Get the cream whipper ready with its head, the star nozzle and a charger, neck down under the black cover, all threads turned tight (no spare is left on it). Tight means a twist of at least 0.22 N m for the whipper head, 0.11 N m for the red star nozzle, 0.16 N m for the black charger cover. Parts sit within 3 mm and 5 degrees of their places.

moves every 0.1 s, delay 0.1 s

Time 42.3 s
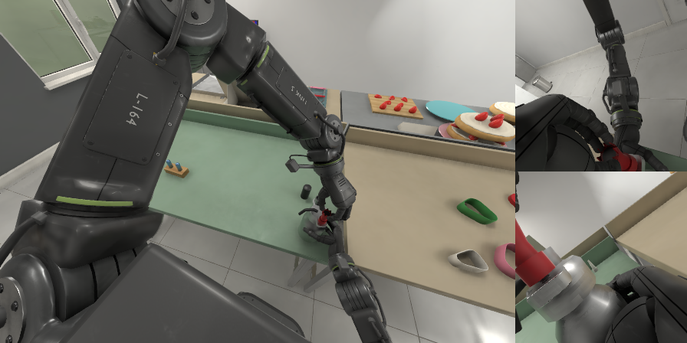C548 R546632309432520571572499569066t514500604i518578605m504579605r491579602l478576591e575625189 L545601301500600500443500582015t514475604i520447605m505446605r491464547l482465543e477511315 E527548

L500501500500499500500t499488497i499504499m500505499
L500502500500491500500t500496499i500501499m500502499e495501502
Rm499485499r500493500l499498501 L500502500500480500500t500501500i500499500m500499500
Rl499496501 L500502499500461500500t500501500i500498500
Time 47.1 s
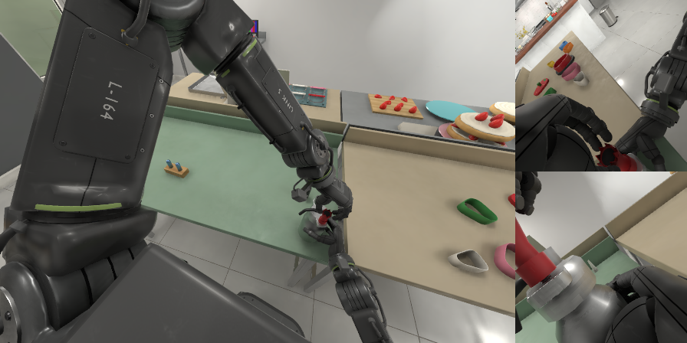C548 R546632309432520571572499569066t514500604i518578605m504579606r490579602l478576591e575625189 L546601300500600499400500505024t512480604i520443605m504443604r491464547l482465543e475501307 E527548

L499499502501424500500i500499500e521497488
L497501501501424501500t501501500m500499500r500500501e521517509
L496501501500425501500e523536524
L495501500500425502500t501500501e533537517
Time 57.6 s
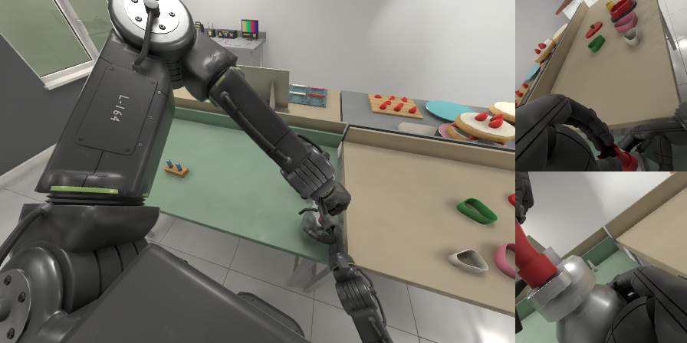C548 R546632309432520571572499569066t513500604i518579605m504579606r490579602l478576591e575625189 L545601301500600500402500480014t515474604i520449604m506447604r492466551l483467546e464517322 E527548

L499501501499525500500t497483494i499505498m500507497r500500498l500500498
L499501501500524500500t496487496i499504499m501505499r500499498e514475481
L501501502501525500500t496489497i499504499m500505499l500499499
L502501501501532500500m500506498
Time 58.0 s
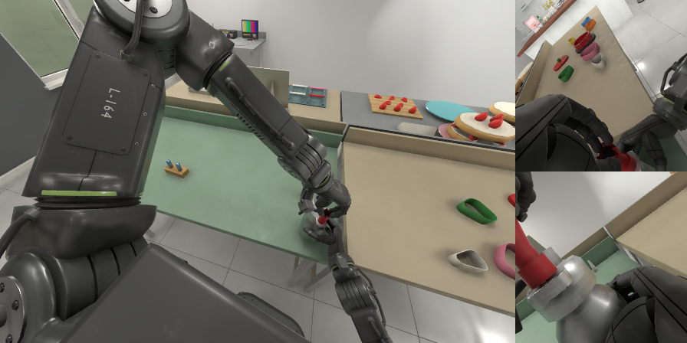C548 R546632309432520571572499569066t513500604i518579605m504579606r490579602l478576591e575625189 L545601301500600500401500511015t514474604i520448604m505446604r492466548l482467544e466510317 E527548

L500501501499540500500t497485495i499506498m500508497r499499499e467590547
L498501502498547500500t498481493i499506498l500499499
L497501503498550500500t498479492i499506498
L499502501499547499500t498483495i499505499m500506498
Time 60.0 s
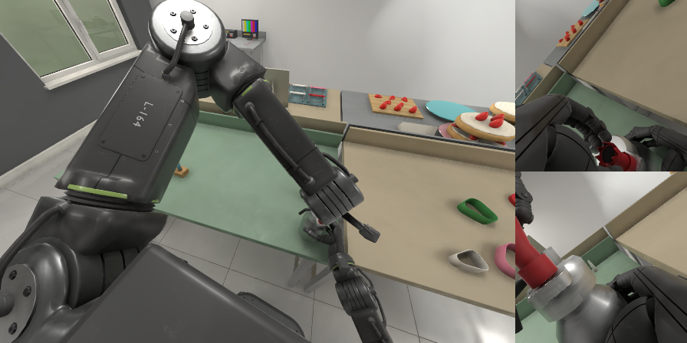C548 R546632309432520571572499569066t513500604i518579605m504579606r490580602l478576591e575625189 L545602301500600498460498409026t514481604i519444605m505442604r491465547l481466544e486515314 E527548

L499499499501452500500t499495500m500504501
L498500500500478501500i500501500m500500499l500500501
L499500500500507501500t502486496i499505498m500504498r500500499l500500499e499495497
L499500500500537501500t503476491i498510496m499509495r500500498l501500498e480486502
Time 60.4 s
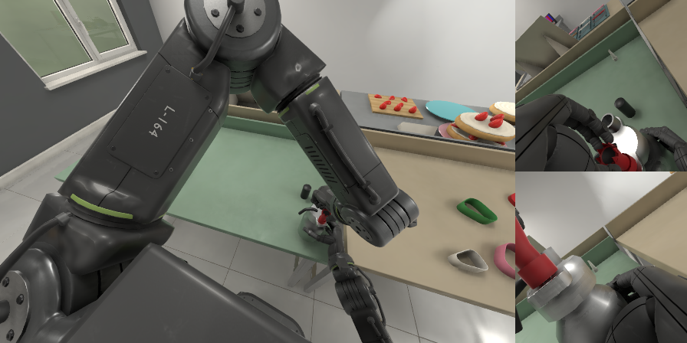C548 R546632309432520571572499569066t513500604i518579605m504579606r490580602l478576591e575625189 L545602301501600500507500400020t512478605i520446606m505445605r491466555l482467550e493514309 E527548

L499500500500559500500t504472488i498512495m499511495e461492517
L498500500500571500500t503471487i498513495m499512495r500500498l501500498e441516540
L498500500500575500500t503470486i498514494r500500498l501500498e432528546
Rt500550487i499470497m499485498r500491501l501497501 L498501501500575500500t503471487i498514495r500500498
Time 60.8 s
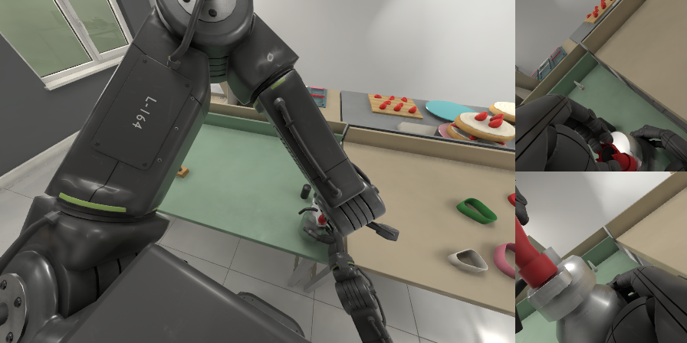C548 R546632309432520571572499570066t513501604i518579605m504579606r490580602l478577591e575625190 L545602301500600500444499417015t513475604i520447605m504447604r491466553l483467548e477516319 E527548

L498500501500570499500t502474488i498513495m501510496r500500498l500500498e448508516
L499500501500555499500t501476490i498511496m501508497r500500498l500500498
L499500501500539499500t499480492i498510497m501507498r500500498
Rr500493501l500498501 L500501500499528499500t499482493i499509497m500506497r500499498l500500498
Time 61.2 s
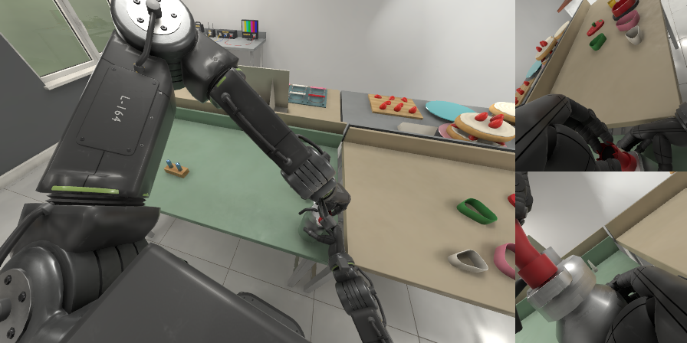C548 R546632309432520571572499569066t513500604i518579605m504579605r490579603l478576591e575625189 L545601301499600500402499479015t514475604i520447605m505447604r492466550l482467546e464517321 E527548

L499501500499524500500t498484494i499508497m500505498r500499498
L499501500499523500500t498485495l500499499
L500500501500522500500t499483494m500506498r500499498l500499499
L502500500501528499500t500480492i498511496m500509497
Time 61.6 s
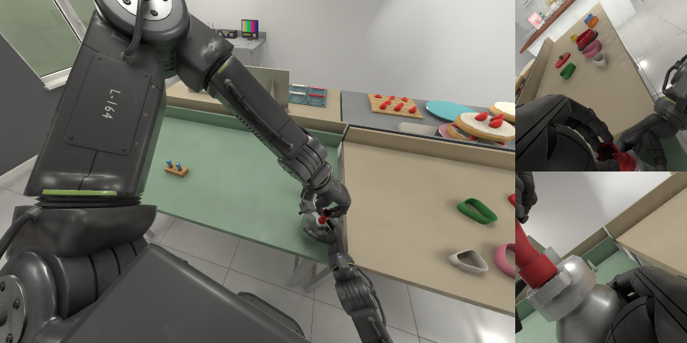C548 R546632309432520571572499569066t513500604i518579605m504579605r490580603l478576591e575625189 L545602301499600499400499508016t512475604i520446605m505446604r492465548l482467544e467510316 E527548

L502500501500537499500t501476490i498512496m500510496l500499499e468578545
L499500502499545499500t502473488i498513495m500511495r500499499e467601548
L497501503498550500500t502472488i498512496m500511496
L498501501499551499500t501474489i498511496m500510496
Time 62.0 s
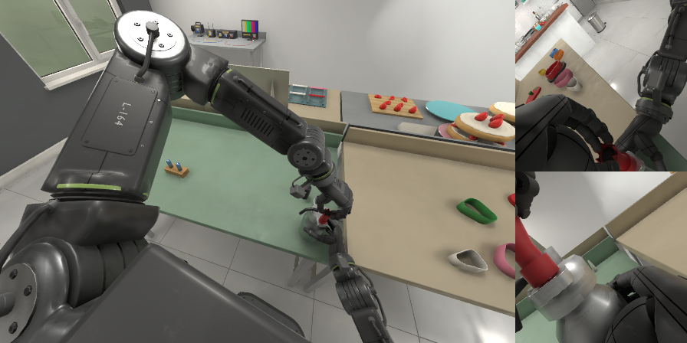C548 R546632309432520570572499570066t514501604i518579605m503579605r490580603l478576591e576625189 L546602301499600500413499549015t512475604i520448604m505447603r492464547l482465543e459536329 E527548

L500500500499536499500t500487496i499505498m500505498
L500500500499510499500t500501500i500501500m500501500r500501500e504508501
L500500500499492500500t500502500i500499500m500499500
L500500500500490500500t500502500i500499500
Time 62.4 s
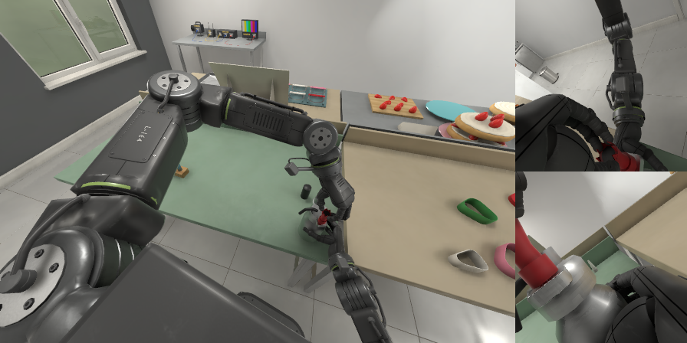C548 R546632309432520571572499569066t513500604i518579605m503579605r490580603l478576591e575625189 L545601301500600499434500575018t512476604i521446605m506446604r492464547l482465543e460543331 E527548

L500500500t500502500i500498500m500498500
Lt500503500i500497500m500497500
Li499497500
hold
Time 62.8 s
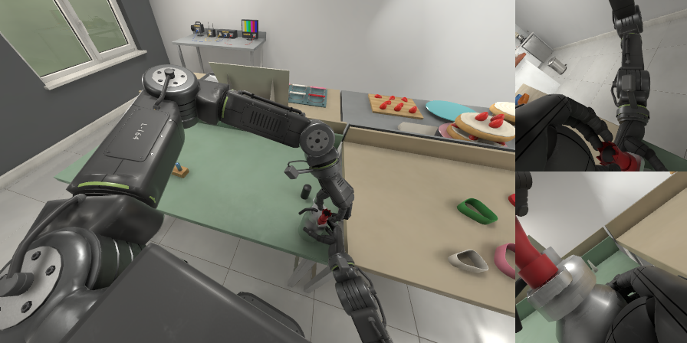C548 R546632309432520571572499569066t513500604i518579605m503579605r490580603l478576591e575625189 L545602301500600500429500571023t512479604i521444605m506443604r492465547l482465543e459542331 E527548

Rt499550487m500485499r500494500 L499500500500488500500t500502500r500501502l500501503
L500500500501469500500i500499501m500499501r500501505e492470494
L500500500501454500500i500498501m500498501r500501504l501501505e500439483
L500499499500453499500
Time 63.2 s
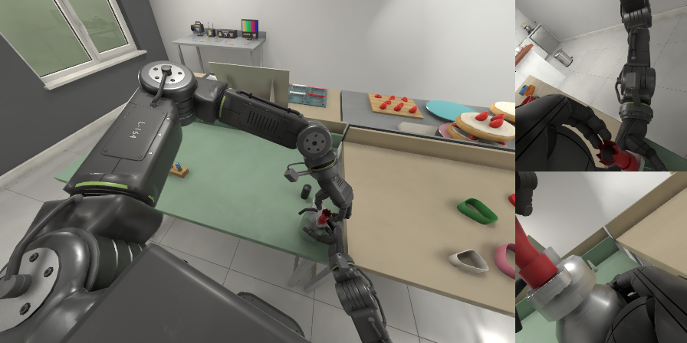C548 R546632309432520571572499569066t513500604i518579605m504579605r490580603l478577591e575625189 L545602301499600500416499555027t512481604i520442605m506442605r492466550l481466545e458533328 E527548

L499499499499458499500i500499500r500499503l500500503e518433470
L498499498499463500500r500500503e509470485
L498499498499463500500r500500503e498508504
L500499500500453500500l500500501
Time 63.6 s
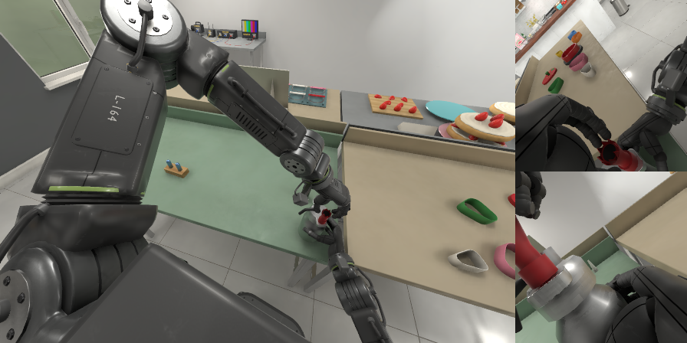C548 R546632309432520571572499569066t513501604i518579605m504579605r490580603l478577591e575625189 L545602301499600500400499508028t512481604i520440605m506440605r492466554l482467549e461519323 E527548

L501499502500440499500r500500502l501501501
L502498501501430499500e538510499
L502498499501426499500e557488482
L501499498501425499500e570466462
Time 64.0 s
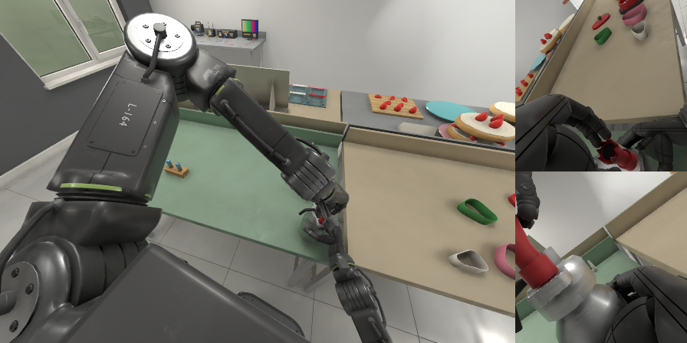C548 R546632309432520571572499569066t513500604i518579605m504579605r490580603l478577591e575625189 L545602301499600499419499442029t512481604i520440605m506440605r492466556l482467550e471524323 E527548

L500499499502426500500i500502500m500501501e573456445
L500499500502433500500t501496501i500505500m500504501
L499499500502443501500i500505500m500505500
L499499500501468501500i500505500m500506500
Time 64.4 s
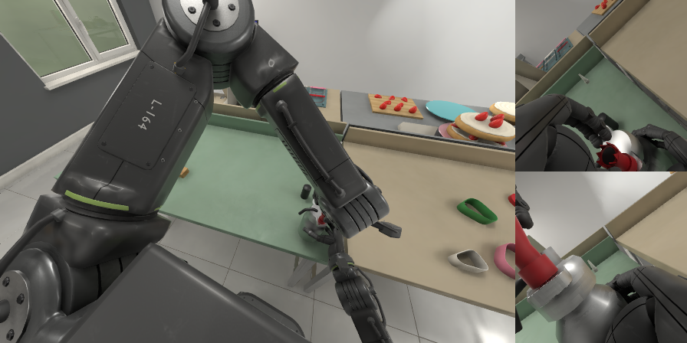C548 R546632309432520571572499569066t513501604i518579605m504579605r490580603l478577591e575625190 L545602302501600500489500401025t512480604i520443605m506442606r492466556l482467550e492514310 E527548

L498500500500494501500t501497499i500502499m500502499
L499500500500526500500t502485495i499506498m499506497r500500498l500500499e487489500
L499500500499551500500t503475491i499510496m499510495l500500498
L499500499499567500500t504469487i498513495m499513494r500500497e449505531
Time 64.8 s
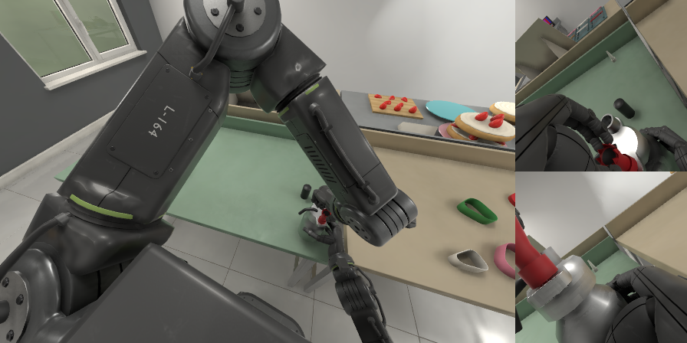C548 R546632309432520571572499569066t514501604i518579605m504579605r490580603l478577591e575625189 L545602302501600500491500400018t513478604i520447605m505447604r492466555l482467549e490512309 E527548

L498500500500574500500t504464482i498517493m500515492l501500498e434526546
L498500501500575500500t503466483i498515494m500514493r500500498l501500498
L498501501501574499500t502467484i497516494m499515493r500500498
L499500500501561499500t501471487i496512495m498513494r500500498l500500498e460501508
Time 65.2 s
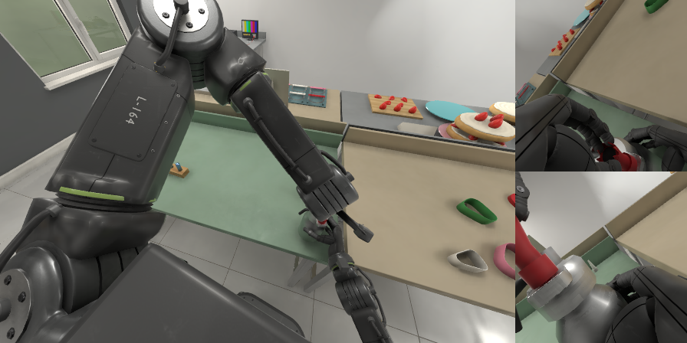C548 R546632309432520571572499570066t513501604i518579605m504579605r490580603l478577591e575625189 L546602301499600499419499441014t514475604i521449604m507448604r492466552l483467547e469519322 E527548

L499500500500545499500t500476491i497510497m499511496r500500498l500500498
L499501501500531499500t499482494i499508498m500508497r499500498
L499501501499526500500t498486496i500506498m500506498r499500498l500499498
L499501501499524500500t497490497i500505499m500505499r500500498
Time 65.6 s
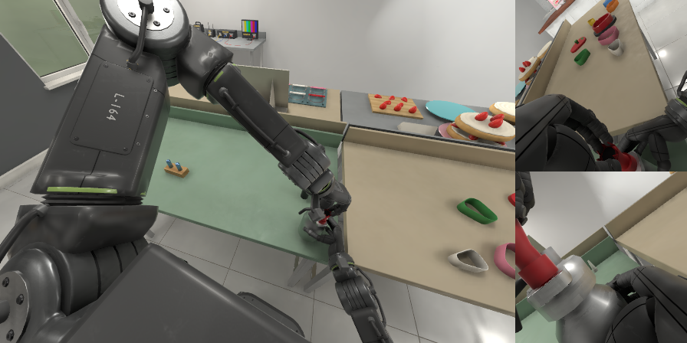C548 R546632309432520571572499569066t513501604i518579605m504579605r490580603l478577591e575625189 L545601301500600500400500492015t514475604i520448605m505447605r492466550l483467545e464515321 E527548

L499501501500523500500t497492498i499504499m500503499r500499498e515477483
L501501501501525499500i499505499m500504499l500499499
L501501501501534500500t498491497i499506498m500506497e473566539
L499501502499544500500t499486496i499507498m500507497r500499499e467598548
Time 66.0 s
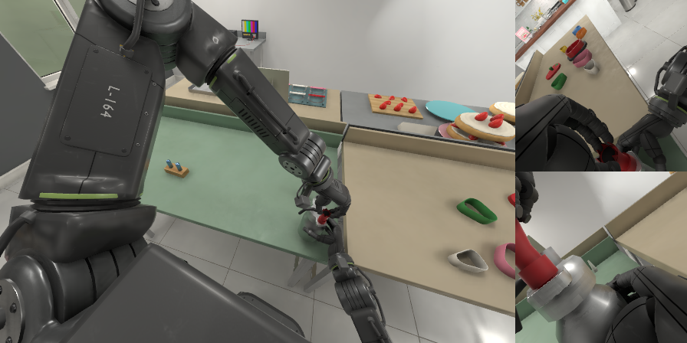C548 R546632309432520571572499569066t513501604i518579605m504579605r490580603l478577591e575625190 L545602301500600501402500521017t513477604i520448605m505447605r492465548l482466543e463517322 E527548

L497501503498551500500t499484495m500506498l500499500
L498500503498553500500t500479493i498507497m500507497r500499499
L499501501499541499500t499489497i499505499m500504499
L500501500499515499500t500501500i500502499m500501499r500501500l500501500
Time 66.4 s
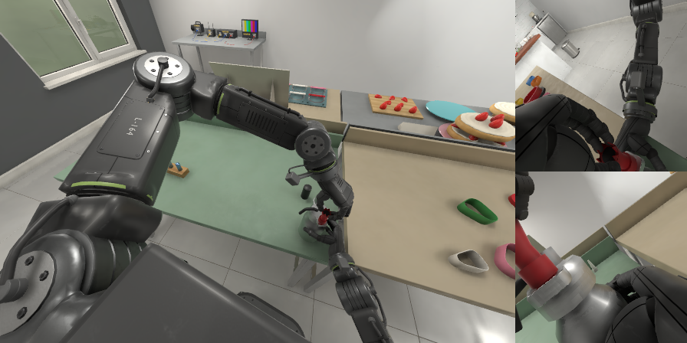C548 R546632309432520571572499569066t514501604i518579605m504579605r490580603l478577591e575625189 L545601301499600500429499571016t513475604i520447605m506447605r492464547l482465543e461543331 E527548

L500501501500485499500t500503501i500501500m500501500e492491499
L499501501500459500500t499503500i500500499m500500499e488462493
L500501501500446500500t499503500i500499500m500499500e497432482
L500500500500448500500t499503500i499498500m500498500
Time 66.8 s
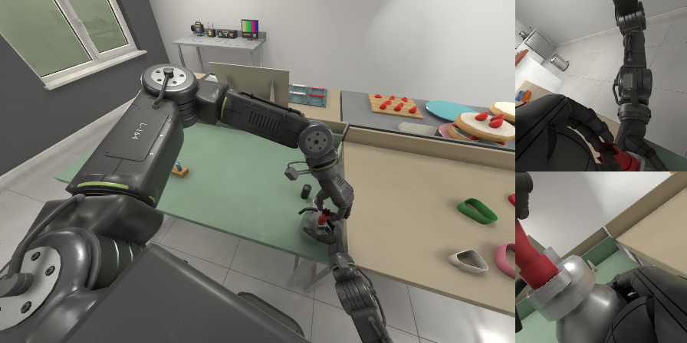C548 R546632309432520571572499569066t513501604i518579605m504579605r490580603l478577591e575625189 L545602301499600501417499556020t513478605i521446605m506446604r492466547l481466543e458534329 E527548

L498499499499455500500t500503500i499498500m500497500e515437473
L498499498499461500500e505477489
L498500498499458500500i500499500e497514507
L500499500500447499500
